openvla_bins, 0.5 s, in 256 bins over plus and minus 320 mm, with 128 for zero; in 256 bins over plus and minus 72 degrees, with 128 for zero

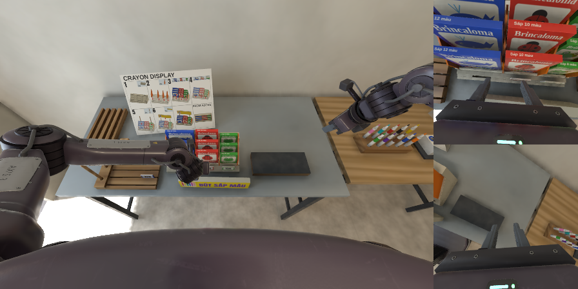R 398 -65 614, 0 17 98, 83 -55 10, 34. L -83 92 746, -1 7 100, 100 0 1, 66. Base. Head 0 57. Camera 773, 0 -54 -84

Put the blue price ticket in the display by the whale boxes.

128 128 128 128 128 128 79 75 133 125 128 128 128 154 128 128 128 128 128
